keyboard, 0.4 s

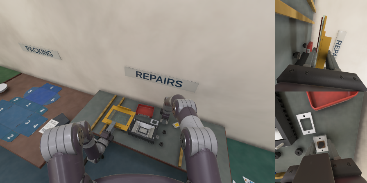R 212 836 544, 0 100 1, 37 0 93, 41. L -165 766 462, 38 1 92, 0 -100 1, 33. Base. Camera 1840, 0 69 72, 100 0 0

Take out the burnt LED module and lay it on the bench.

R> f13 x10 L> x33
